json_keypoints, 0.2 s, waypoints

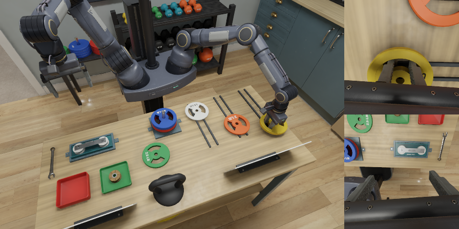R 322 -418 394, 0 0 -100, 0 -100 0, 110. L 612 385 33, 0 -1 -100, -98 18 0, 30. Base. Camera 959 -308 874, -58 25 -77, 43 90 -3
{"right": {"points": [322.0, -417.5, 513.9, 321.6, -352.7, 393.8, 321.6, -482.7, 394.0]}, "left": {"points": [612.5, 386.3, 152.9, 587.6, 389.5, 33.0, 636.3, 380.7, 32.8]}, "base": [0.0, 0.0, 0.000]}

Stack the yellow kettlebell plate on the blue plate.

{"right": {"points": [321.5, -418.1, 513.6, 321.4, -353.1, 393.5, 321.4, -483.1, 393.6]}, "left": {"points": [575.9, 314.9, 203.0, 546.3, 319.9, 83.0, 605.3, 309.0, 83.0]}, "base": [-0.2, 0.1, 0.000]}
